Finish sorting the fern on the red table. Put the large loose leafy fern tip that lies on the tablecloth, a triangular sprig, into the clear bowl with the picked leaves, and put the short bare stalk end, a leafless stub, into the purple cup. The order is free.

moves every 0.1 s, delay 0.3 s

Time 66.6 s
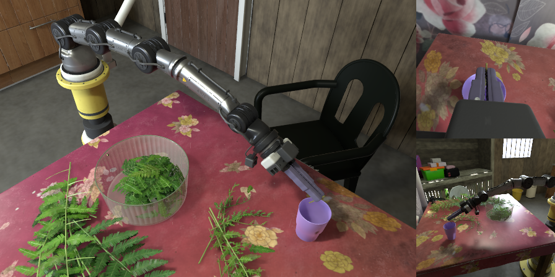C544 R565654365569547445437500422002e466610445

R500519500
R500519500
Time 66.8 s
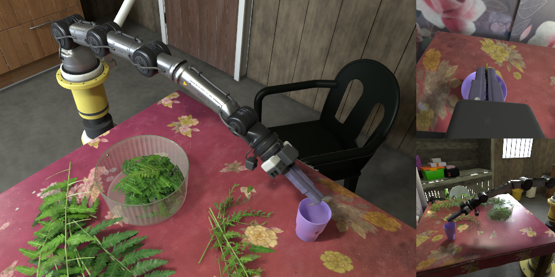C544 R565657364569547445437500422002e466612444

R501514500
R500511500
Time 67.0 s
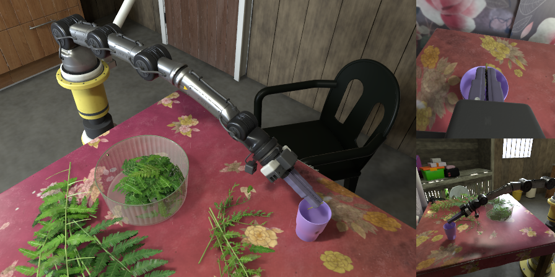C544 R565661364569547445437500422002e467615444

R500505500
R500502500
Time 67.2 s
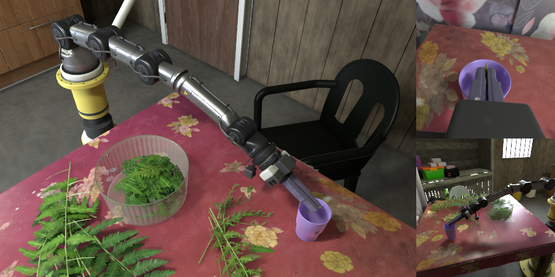C544 R565664364569547445437500422002e467618444

hold
R500500500
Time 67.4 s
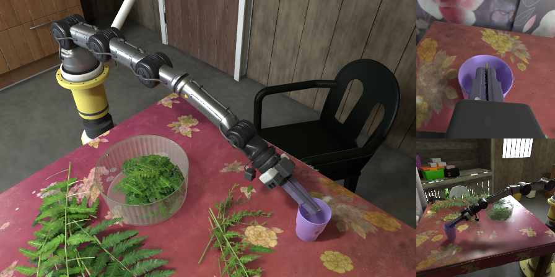C544 R565666364569547445437500422002e467620444

hold
R500500500500500500511
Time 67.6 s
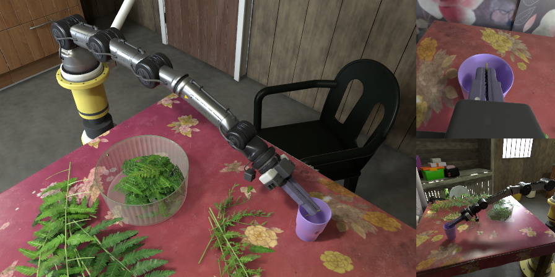C544 R565667364569547445437500422002e467621444

hold
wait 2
R500499500
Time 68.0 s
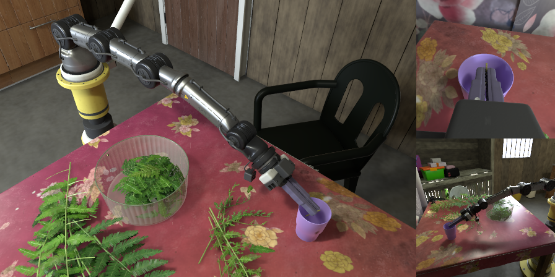C544 R565667364569547445437500422003e467621444

R500496500
R499493500
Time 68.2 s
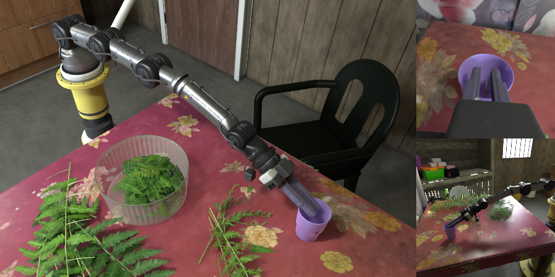C544 R565667364569547445437500422013e467621444

R497486502
R494480505
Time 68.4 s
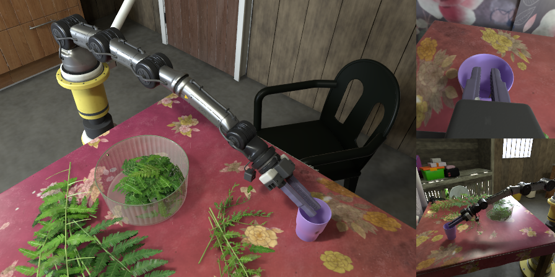C544 R565667364569547445437500422013e467621444

R487475510
R480476516
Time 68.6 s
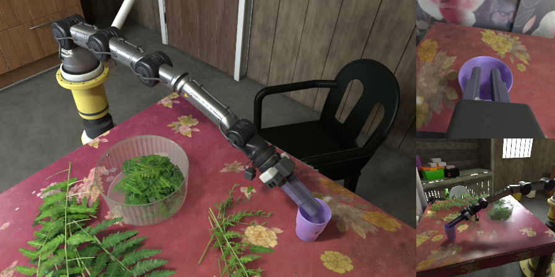C544 R565665364569547445437500422013e467619444

R479477517
R481481516e489458509
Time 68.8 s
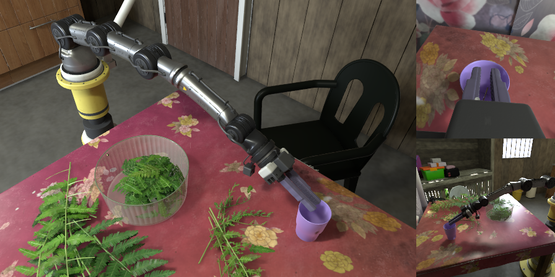C544 R564660365569547444437500422013e466611444

R486487511e492470506
R492492506
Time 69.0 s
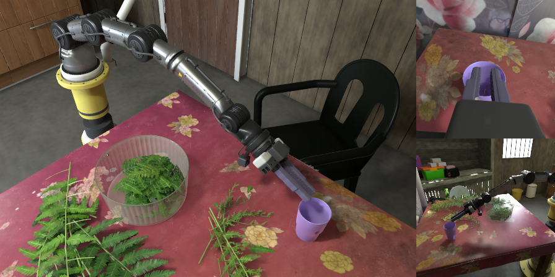C544 R559655369569546444437500422013e464599446

R496497502
hold
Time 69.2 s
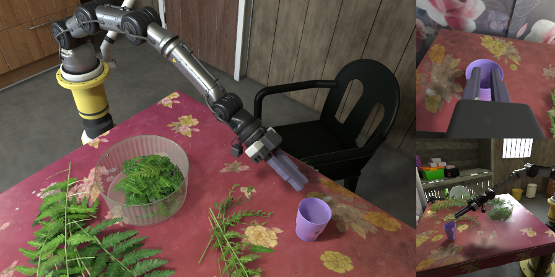C544 R555651372569547444437500422013e461590449

R500500500
hold
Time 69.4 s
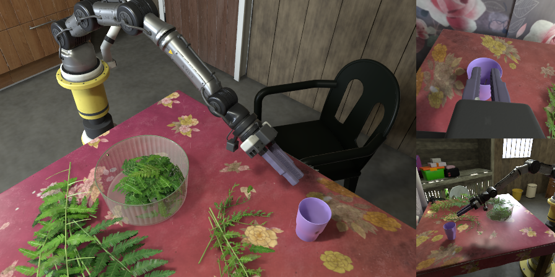C544 R553649374569547445437500422013e460586450

hold
hold
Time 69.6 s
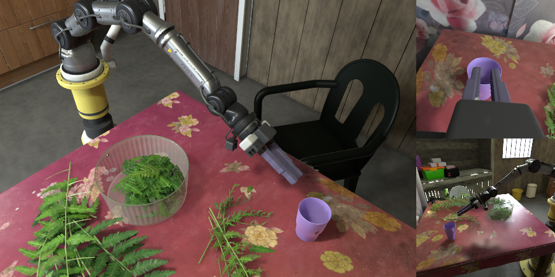C544 R553648374569547445437500422013e460585450

hold
hold
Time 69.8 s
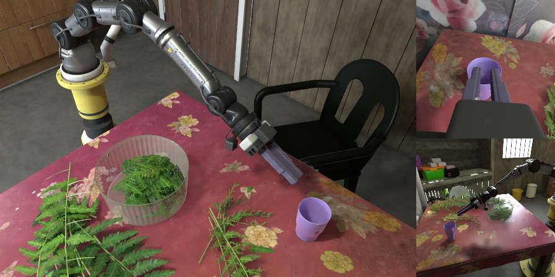C544 R553648374569547445437500422013e460585450

hold
hold
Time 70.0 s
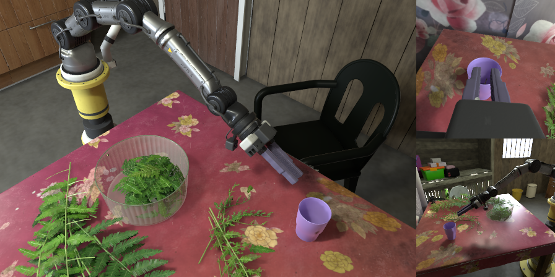C544 R553648374569547445437500422013e460585450

hold
hold
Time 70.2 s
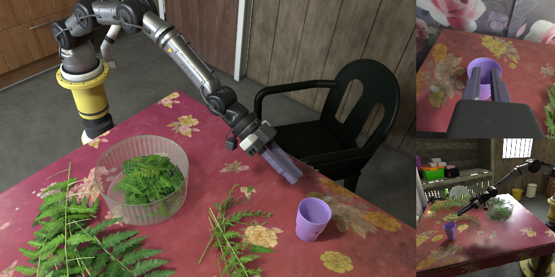C544 R553648374569547445437500422013e460585450

done
